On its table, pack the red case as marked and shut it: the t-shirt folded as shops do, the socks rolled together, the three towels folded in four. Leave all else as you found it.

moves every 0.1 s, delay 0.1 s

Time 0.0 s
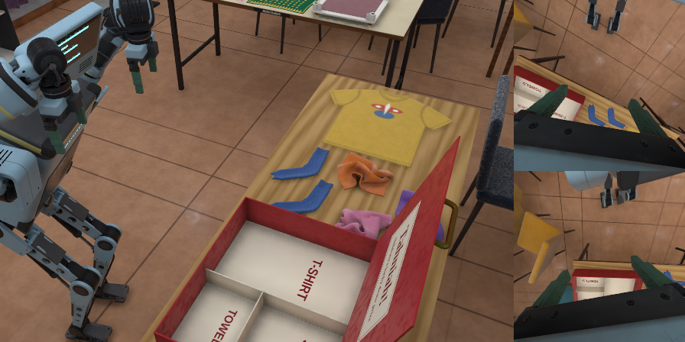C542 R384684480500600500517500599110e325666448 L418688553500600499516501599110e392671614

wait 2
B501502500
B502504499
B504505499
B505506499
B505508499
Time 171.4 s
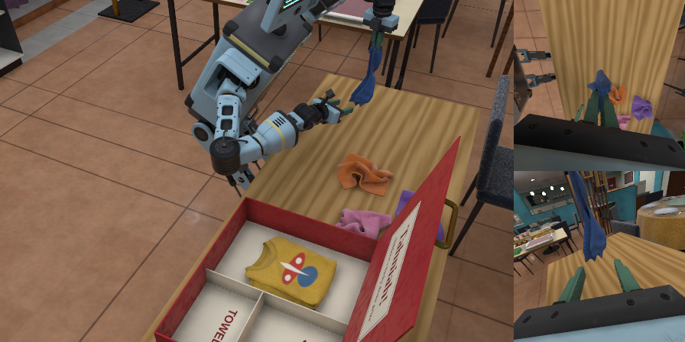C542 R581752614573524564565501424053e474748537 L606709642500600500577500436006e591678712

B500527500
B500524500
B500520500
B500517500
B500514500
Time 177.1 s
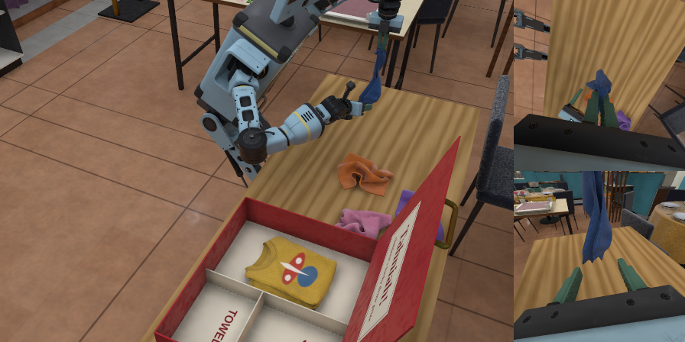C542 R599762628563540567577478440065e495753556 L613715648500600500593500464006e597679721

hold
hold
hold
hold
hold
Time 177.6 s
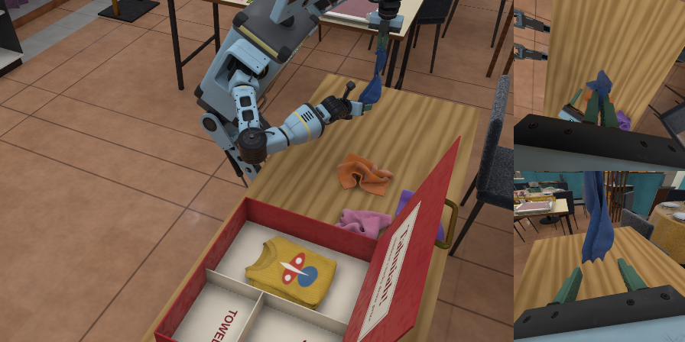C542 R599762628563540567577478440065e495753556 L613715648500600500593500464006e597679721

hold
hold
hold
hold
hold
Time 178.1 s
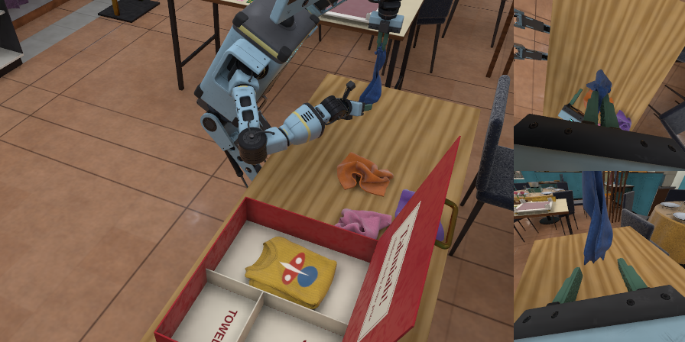C542 R599762628563540567577478440065e495753556 L613715648500600500593500464006e597679721

hold
hold
hold
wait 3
R501499502500500500508 L500499500500498500500
R502498505500500500523 L500499500500497500500
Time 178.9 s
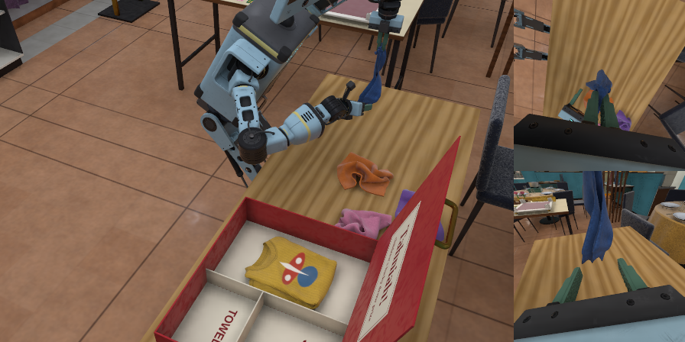C542 R599762628563540567577478440065e495753556 L613715648500600500593500464006e597679721

R504498508 L500500500500496500500
R505498509 L500500500500494499500
R506499510 L500500500500495499500
R506500509
R507502509 L500500500500499500500
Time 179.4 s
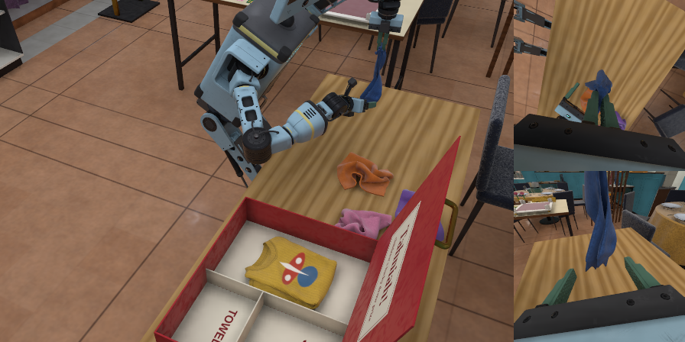C542 R601761632563539567577478440088e500754557 L613714648501600500596499472006e596679721

R507503509 L500500500500498500500
R508503508e510500502
R509504507e511500502 L500500500500498500500
R509506507
R509507506 L500500500500498501500
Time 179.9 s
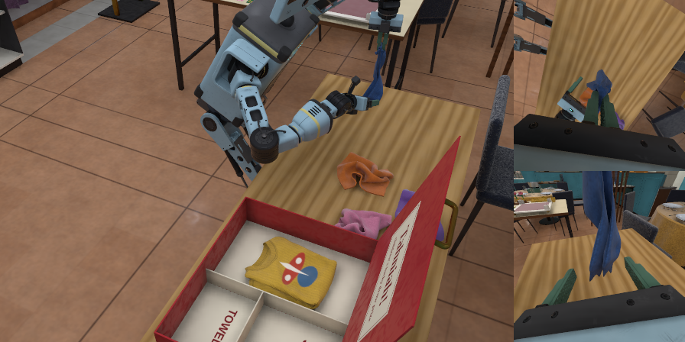C542 R605762637563539567577478440088e506754559 L613714648501600500597499475006e596679721

R507505504
R505504503
R503503501
hold
hold
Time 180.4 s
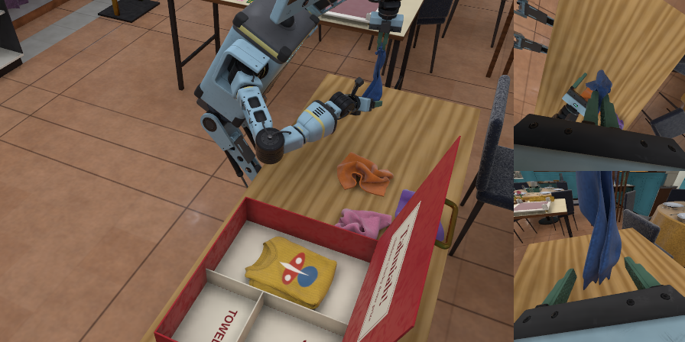C542 R608765639563540567577478440088e510756560 L613714648500600500597500476006e596679721

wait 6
R500500500500500500489
hold
hold
R500499501
R501499501500500500489
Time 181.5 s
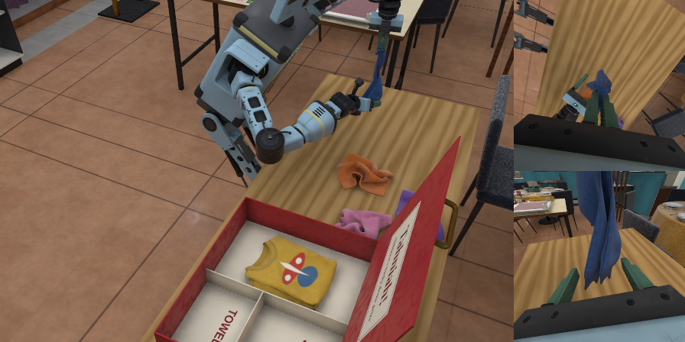C542 R608765639563539567577478440077e510756560 L613714648500600500597500476006e596679721

hold
hold
hold
R500500500500500500489
hold
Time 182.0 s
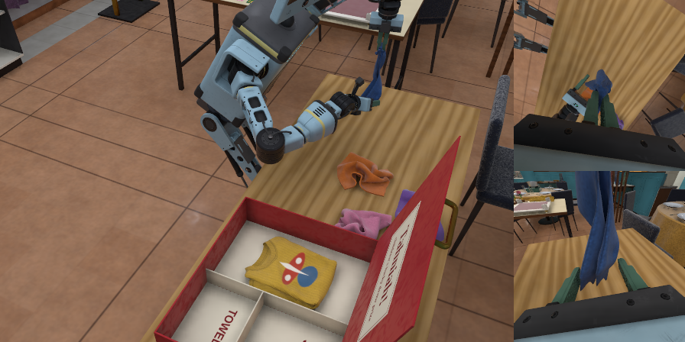C542 R609765639563540567577478440066e510756560 L613714648500600500597500476006e596679721

hold
hold
R501500500500500500489
hold
hold
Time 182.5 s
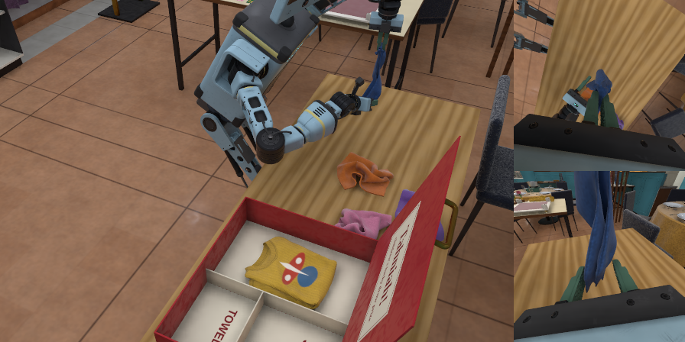C542 R609765639563540567577478440043e510756560 L613714648500600500597500476006e596679721

hold
R500500500500500500489
hold
R501500501
hold
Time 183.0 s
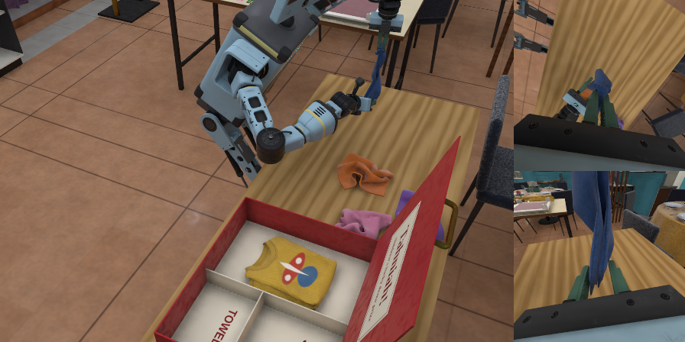C542 R609765639563540567577478440033e510756560 L613714648500600500597500476006e596679721

R500500500
R500500499500500500489
hold
hold
R500500501500500500489
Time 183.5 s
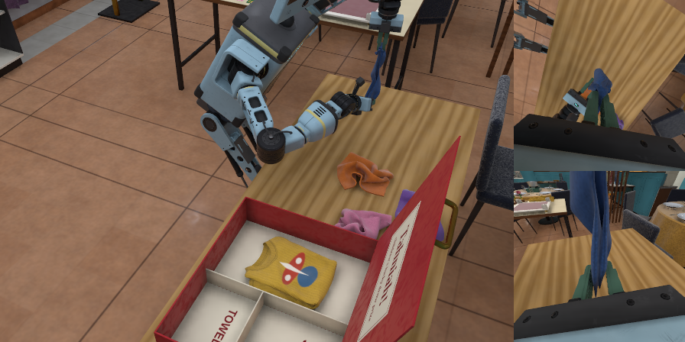C542 R609765639563540567577478440022e510756560 L613714648500600500597500476006e596679721

hold
R501500500
R501500500500500500489
hold
hold
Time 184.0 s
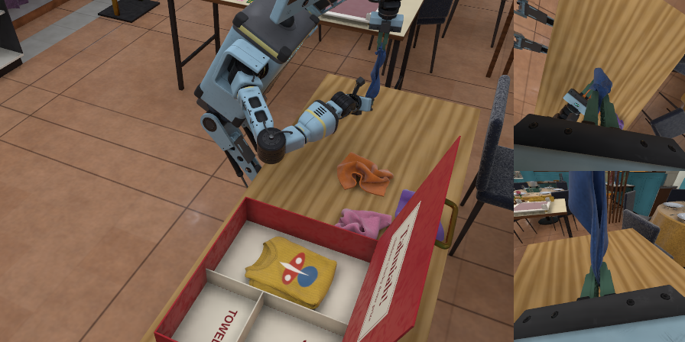C542 R609765639563540567577478440004e511756560 L613714648500600500597500476006e596679721

hold
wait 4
R500500500497498496500
R500500500492495492500 L500500501499501500500
R500500500488493489500 L499501501
R501499500485491486500 L499501502498502501500
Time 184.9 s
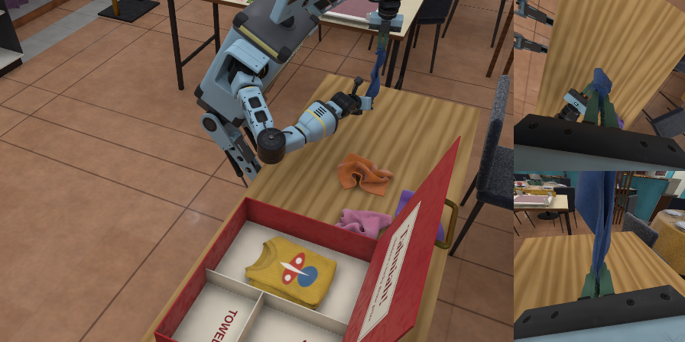C542 R609765639563539567578467446004e511757560 L613715648500600499597500475006e597679721

R500500500484490484500 L499501501498502501500
R500500500484490483500e499498499 L500501501498502501500
R500500500484490483500 L499502501499502501500
R500500500484490484500 L499502501499502501500
R500500500484491484500 L499502500498502501500
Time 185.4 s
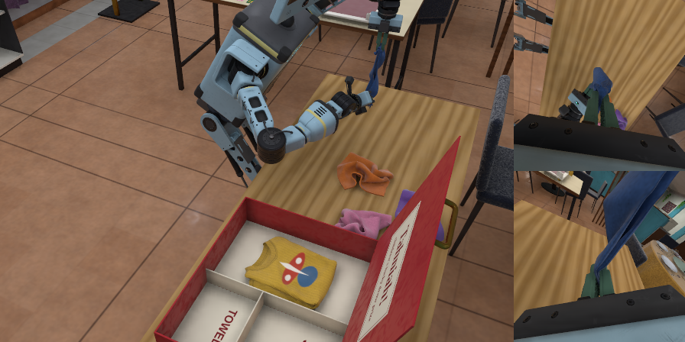C542 R610765639563539567569431476004e511756560 L612715649498600496596501471006e598679724

R500500500484491484500 L500502500498502501500
R500500500483490484500 L500502500499502501500
R500500500483490483500 L500502500499502501500
R500500500484490483500e499497499 L500503500498502501500
R500500500484490484500 L500503500498502501500
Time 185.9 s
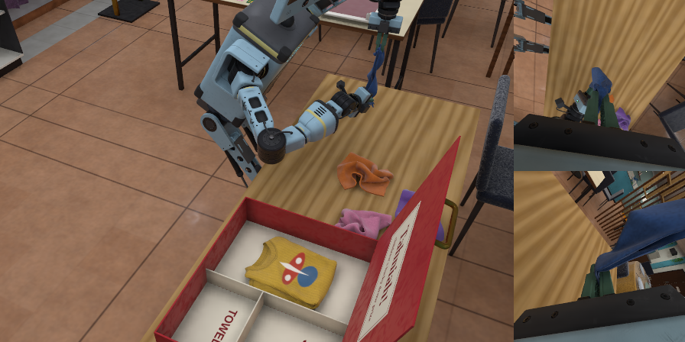C542 R610765639563539567544411511004e511757561 L612717649496600494594502467006e600680726

R500500500484490484500 L500502500498502501500
R500501500484490484500 L499502501499502501500
R500500500483491484500 L498502501499502501500
R500500500483491483500 L498502501498502501500
R500500500484490483500 L498503502498502501500
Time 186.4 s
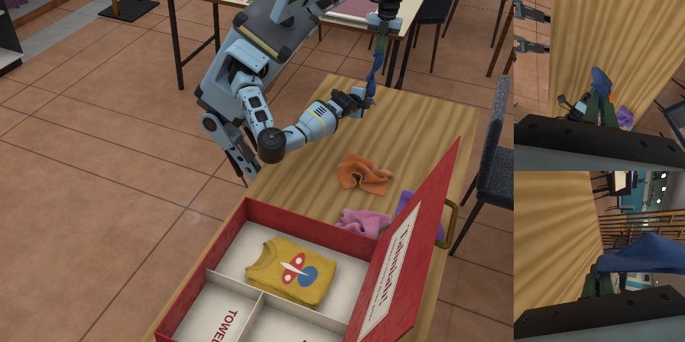C542 R610765639563540566510411544004e511756560 L611718649494599491593502463006e601681728

R500500500484490484500 L498504501498502500500
R500500500483490484500e500497499 L499504500499502501500
R500500500483490484500 L499504500499502501500
R500500500484490484500 L499504500498502501500
R500500500484490484500 L499504499498503501500
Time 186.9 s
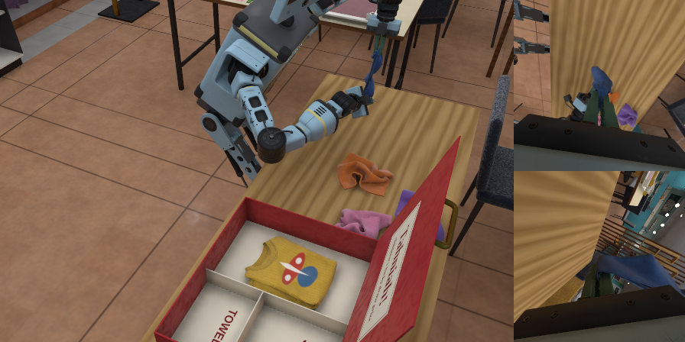C542 R610765639563540567473431567004e511756560 L610720650492599488591502460006e603682730

R500500500484490483500 L500504499499503501500
R500500500483490483500 L500504498499502501500
R500500500483491484500e500497499 L500504498498502501500
R500500500484491484500 L500504498498502501500
R500500500484490484500 L501505498498502501500
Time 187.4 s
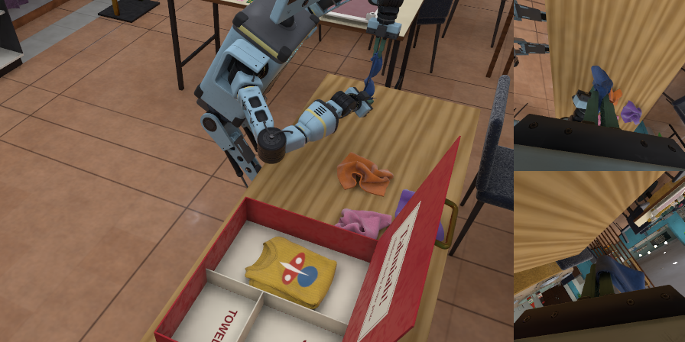C542 R610765639563540566442467575004e511756560 L610723649490598485589502455006e605683731

R500500500484490484500 L502505498498502501500
R500500500487492487500 L502502498499502500500
R500500500491495491500 L501500499
R500500500495497495500 L500500499500501500500
hold
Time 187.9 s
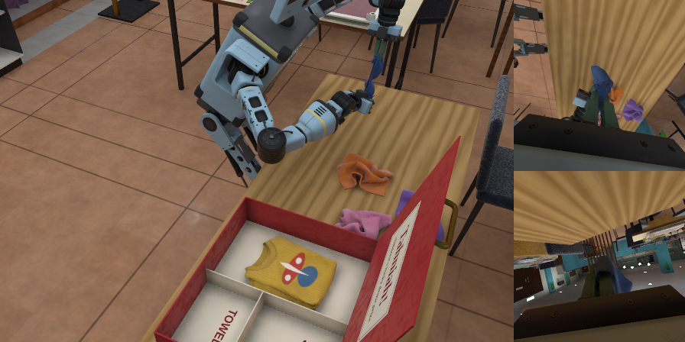C542 R610765639563540566428499569004e511756560 L611724648489598484588502453006e606685732

hold
hold
R500501500497498496500 L499501501499501501500
R500501500492496492500
R500500500488493488500e500496499 L499502501499502501500
R500500500485491485500 L498503500498502501500
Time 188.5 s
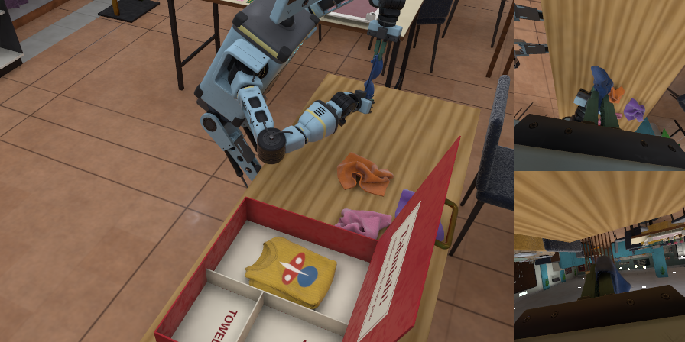C542 R610765639563540566426508566004e511757561 L611724648488598483587503452006e607686732

R500500499484490484500 L498504500498502502500
R499500500484490484500 L498504500498503502500
R500500500484490484500 L499504500498503501500
R500500500484491484500 L499504499498503501500
R500500500484491484500 L499504499498503501500
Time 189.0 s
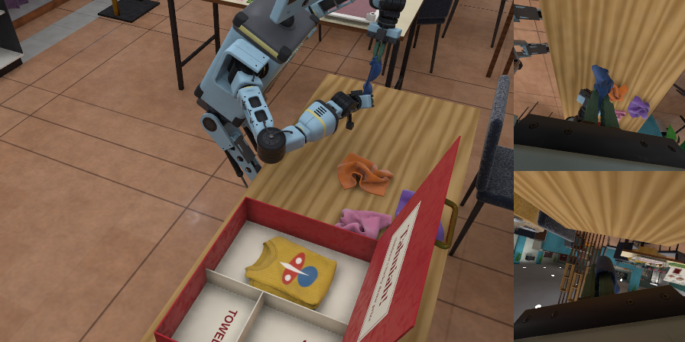C542 R610765639563540567424548544004e511756560 L610727648484597480585503447006e609687734

R500501500483490483500 L500504499498502501500
R500501500483490483500e500497499 L500504498498502501500
R500500500484490484500 L500504498499503501500
R500500500484490484500 L501503498499503501500
R500500500484490484500 L501503498498503501500
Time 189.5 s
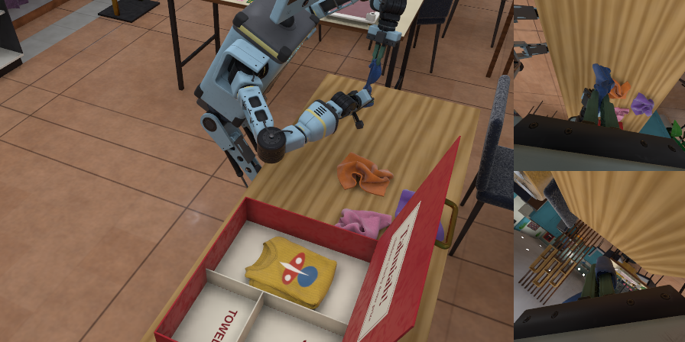C542 R610765639563540567439579511004e511756560 L610729647482596478582503443006e610690734

R500500500484491484500 L502504498498502501500
R500500500483491483500 L502503497498502501500
R500500500483490483500 L502501498498503501500
R500500500484490484500e500497499 L501500499498503501500
R500500500484490484500 L499501500498503501500
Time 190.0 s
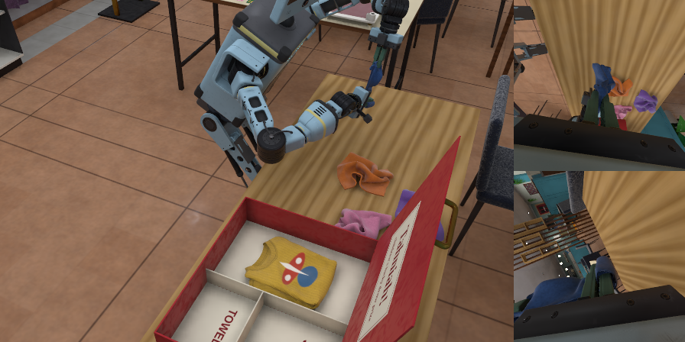C542 R610765639563540566469592475004e511756560 L611731646479595476579502439006e612692734

R500500500484490484500 L498502502498503501500
R500501500484490484500 L497503502498502501500
R500501500483490483500 L497503502498502501500
R500500500483490483500 L498503501498503501500
R500500500484491484500 L498503501498503501500
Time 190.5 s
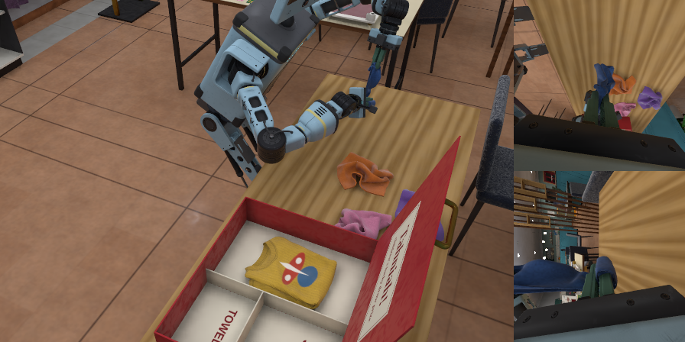C542 R610765639563540567505584446004e511756560 L610732646476593473576501435006e613694736

R500501500484491484500e499497499 L498503500498503501500
R500500500484490484500 L498503500498502501500
R500500500487492487500 L499503500499502501500
R500501500491494491500 L500502500499502501500
R500500500495497495500
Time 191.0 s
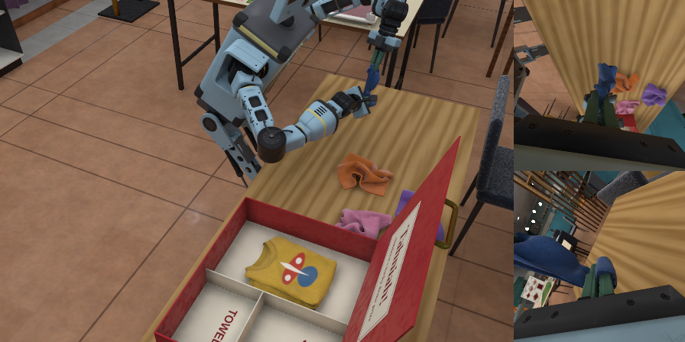C542 R610765639563540567537560429004e511755560 L609734647473592472573500432006e615696738

hold
hold
hold
L500500500
R500500501500500499500
R501500502502500498500 L499500499502500499500
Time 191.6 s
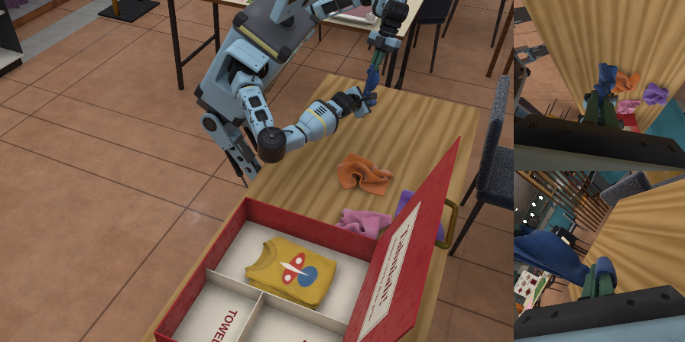C542 R610765639563539567542555428004e511755560 L609735646473592471573500431006e615696738

R501499503503501497500 L498499499504501497500
R502498503505501496500 L498497498505502495500
R502498503506501495500 L498496497506502495500
R502498503506502494500 L497497497506502495500
R501498502506502494500 L497497497506502495500
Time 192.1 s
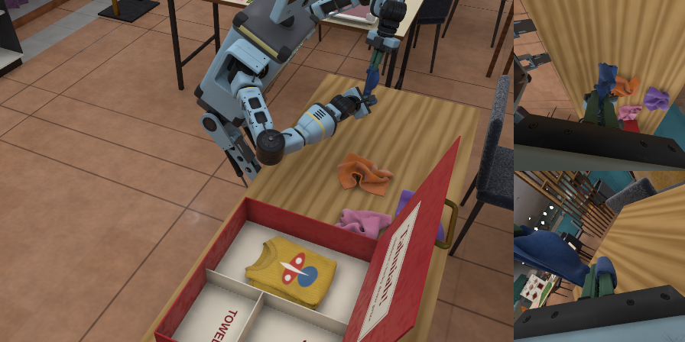C542 R611764641567529568544558432004e510758561 L608734645478596480571501430006e612694733

R501497501506502495500 L496496496506502495500
R501497501506502495500 L495497495506502495500
R500497501506502495500 L495497494506502495500
R500497500506502495500 L496497494506502495500
R500497499506502495500 L495498493506502496500
